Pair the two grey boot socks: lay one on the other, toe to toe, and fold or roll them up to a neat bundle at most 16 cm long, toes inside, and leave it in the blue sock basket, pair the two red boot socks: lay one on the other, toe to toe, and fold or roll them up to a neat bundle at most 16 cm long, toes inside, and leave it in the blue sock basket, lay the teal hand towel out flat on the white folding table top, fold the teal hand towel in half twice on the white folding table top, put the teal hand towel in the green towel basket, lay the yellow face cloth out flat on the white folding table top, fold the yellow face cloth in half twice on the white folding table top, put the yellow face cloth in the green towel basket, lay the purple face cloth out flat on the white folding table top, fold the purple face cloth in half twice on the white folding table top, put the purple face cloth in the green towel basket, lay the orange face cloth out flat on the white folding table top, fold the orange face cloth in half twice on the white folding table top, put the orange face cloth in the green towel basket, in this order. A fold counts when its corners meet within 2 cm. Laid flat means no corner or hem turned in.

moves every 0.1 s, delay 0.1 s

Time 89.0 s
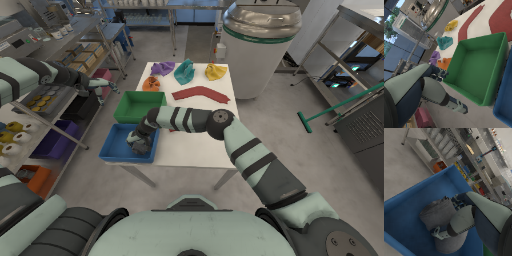C556 R430648326500600500400500505065t513501604i518578605m503578605r489578602e517577306 L399607368500600500453500412080t512507604i517414605m503414605r489414603e390538279 E500556

R502499499
R502499499
R502499499
R502499499500499500500
hold
R502499498
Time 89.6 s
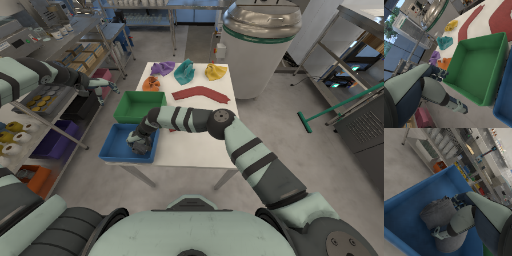C556 R431648326500600500400500505065t513501604i518578605m503578605r489578602e518577307 L399607368500600500453500412080t512507604i517414605m503414605r489414603e390538279 E500556

hold
R503499499
hold
hold
hold
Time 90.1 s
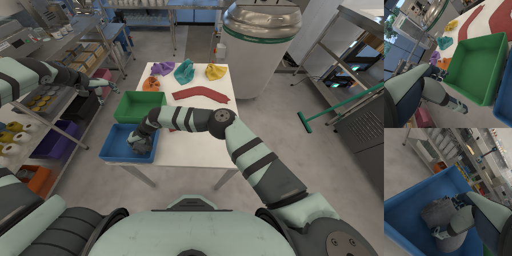C556 R431648326500600500400500505065t513501604i518578605m503578605r489578602e518577307 L399607368500600500453500412080t512507604i517414605m503414605r489414603e390538279 E500556

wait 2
R502496499
R502491499
R501482499
R501475499
R501469500499501500500e500485500
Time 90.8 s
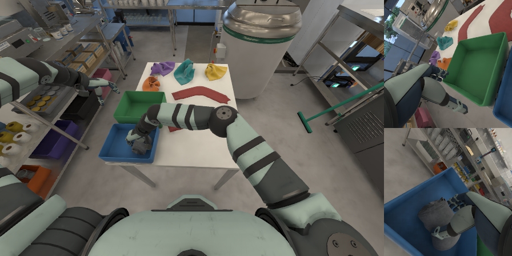C556 R431643326500600500400500505065t513501604i518578605m503578605r489578602e519575307 L399607368500600500453500412080t512507604i517414605m503414605r489414603e390538279 E500556

R503466500e501483499
R508463502500501499500e506480501
R513463503500502499500
R517469506500503500500
R521479506500504500500
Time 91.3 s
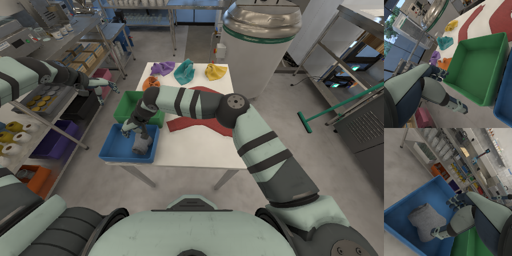C556 R435625328500600500400500507065t513501604i518578605m503578605r489578602e523565308 L399607368500600500453500412080t512507604i517414605m503414605r489414603e390537279 E500556

R523485508500505500500
R523488509500506500500
R525491509500506500500
R527492510500506500500
R529492512500506500500e524500504
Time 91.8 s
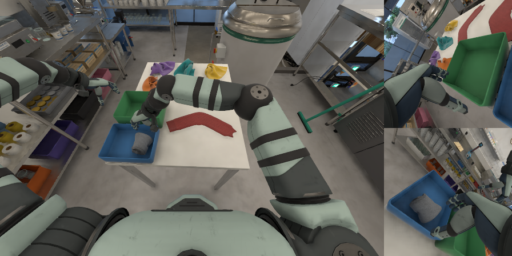C556 R447618333500600500401500517065t513501604i518578605m503578605r489578602e534560311 L399607368500600500453500412080t512507604i517414605m503414605r489414603e390538279 E500556

R531493514500505500500e525500503
R533494515500505500500e527499502
R535494516500506500500e527499501
R537495516500506500500e529500500
R538497517500506500500e528501499
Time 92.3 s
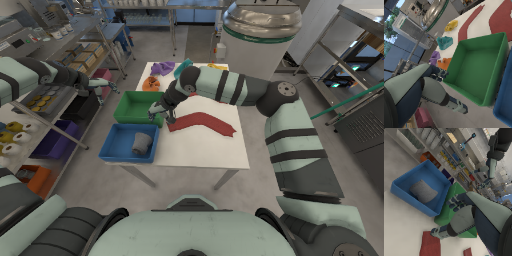C556 R464615341500600500404500528065t513501604i518578605m503578605r489578602e549559312 L399606368500600500453500412080t512507604i517414605m503414605r489414603e390537279 E500556

R536497517500505500500e526501498
R533498515499504500500
R524499510499503500500
R516500506500502500500
R508499503
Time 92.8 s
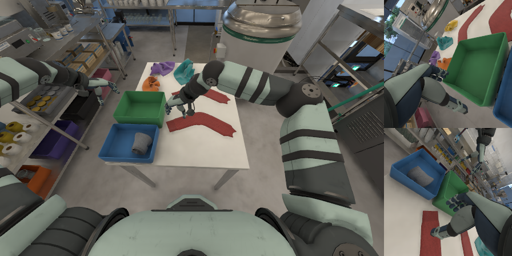C556 R479614348500600499406500535065t513501604i518578605m503578605r489578602e562559311 L399606368500600500453500412080t512507604i517414605m503414605r489414603e390538279 E500556

hold
hold
hold
R506500501500501500500t500504500i500497500m500496500r500496500 L506499500500501500500t500496500i500502500m500504500r500502500
R512500503500502500500t500507500i500493500m500493500r500494500 L512499502500502500500t500493500i500505500m500507500r500506500
R522500508500503500500t500510500i500490500m500490500 L522499506500504500500t500490500i500508500m500510500r500509500
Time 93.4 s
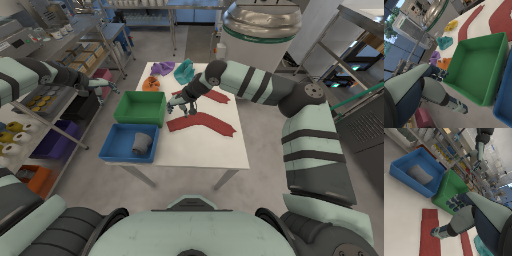C556 R481614349500600499407500536064t513501604i518577605m503577605r489577602e564559310 L400607368500600500453500412079t512506604i517415606m503415605r489414603e390538279 E500556

R531500513500504500500t500505500i500495500m500495500r500494500 L532500509500506500500t500489500i500509500m500511500r500510500
R539500517500505500500t500504500i500495500m500495500r500494500 L540500511500508500500t500489500i500510500m500511500r500511500
R543501519501505500500t500503500i500498500m500499500e522505494 L544501512500509500500t500495500i500510500m500505500r500511500
R543502520501505500500t501515498i500491499m500496499e520506494 L546502513500509500500t500495500i500503500m500505500r500504500
R542503519500505500500t500501500i500499500m500499500e517504494 L545502513500509500500t500496500i500503500m500504500r500504499
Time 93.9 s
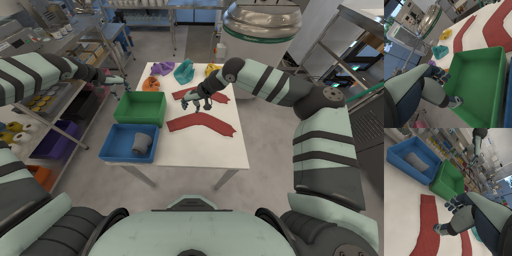C556 R498614357500600500410500543045t513510605i518568605m503568605r489568602e574559307 L416607374500600500442500418050t512492605i517429606m503430605r489429603e397537286 E500556

R540502519500506500500t500508499i500495500m500496500e515502494 L544503513500509500500m500501500
R540503519500506499500t499494501i500503501m500500501e512503495 L545503513501509499500t501485498i500509499m500504499r500502500
R538504520500505499500i500502500 L545504513501509499500t500499500i500501500m500501500
R537505520501505500500 L544505513500509500500t500502500i501500500
R536505520501505500500t500498500 L544507513500508500500i500498500
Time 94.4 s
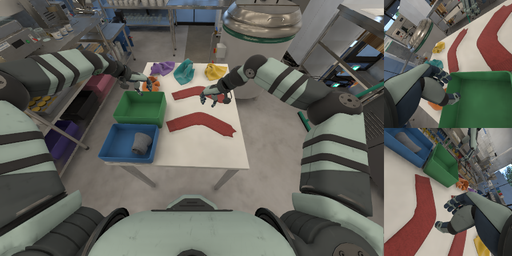C556 R519617367501600499414501551039t512514605i518565606m504566605r489567602e581561304 L439609381500600500430500429034t513481604i517436605m504434605r489433602e409539297 E500556

R535507519500504500500 L544510512500508500500
R533508520500504500500 L544512512501508500500
R531509520500505500500 L542513512501508500500
R527509518501504500500 L539512511500507499500
R523508514501503499500 L533512508500506499500
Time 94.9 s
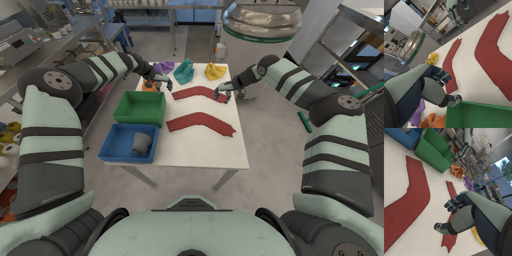C556 R537621378500600499419500558041t512512605i518566605m504566605r489567602e582562304 L462614388500600500420500440042t512488604i517434605m504433605r489433602e425547307 E500556

R515506509500502499500 L523508505501505500500
R508503505500502500500 L514504502501503500500
R503501501 L505501500
hold
hold
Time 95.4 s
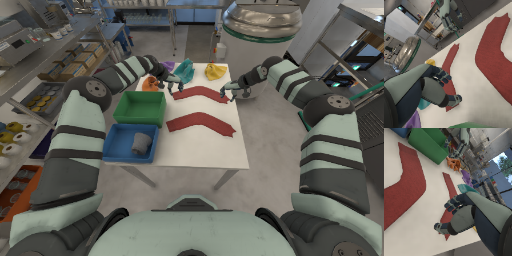C556 R544624383500600500421500561041t512512605i518566605m504566605r489567602e580564305 L474619392500600500416500446042t512488604i517434605m504433605r489433602e434554311 E500556

hold
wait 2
R498499498 L497500498
hold
R498499498 L498499498
hold
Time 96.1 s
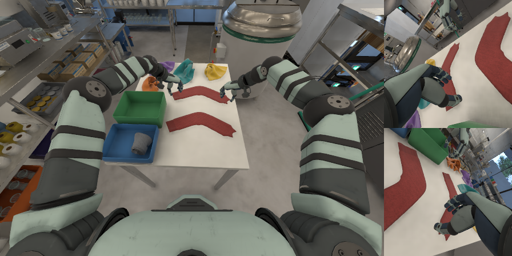C556 R544624383500600500421500562041t512512605i518566605m504566605r489567602e580564305 L473619392500600500416500446042t512488604i517434605m504433605r489433602e434555311 E500556

hold
B502500500
B509500500
B519500500
B530500500
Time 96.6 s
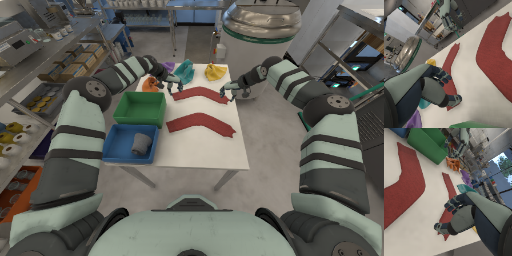C556 R544623384500600500421500562041t512512605i518566605m504566605r489567602e580564305 L473618392500600501416500446042t512488604i517434605m504433605r489433602e434555312 E500556

B538500500
B542500500
B542500500
B537500500
B529500500
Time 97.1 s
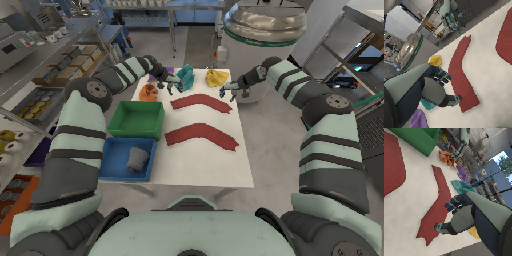C556 R544624383500600499421501561041t512512605i518566605m504566605r489567602e580564302 L473619391500600500416500446042t512488604i517434605m504433605r489433602e434555308 E500556

B519500500
hold
hold
hold
hold
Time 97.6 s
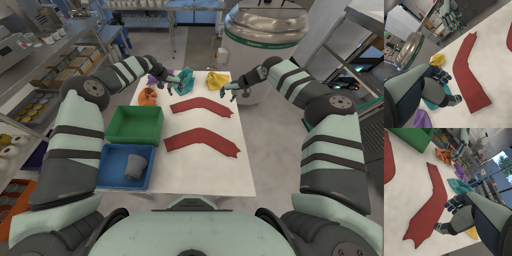C556 R544624383500600500421500561041t512512605i518566605m504566605r489567602e581563304 L473618391500600500416500446042t512488604i517434605m504433605r489433602e433554311 E500556

hold
hold
hold
hold
hold
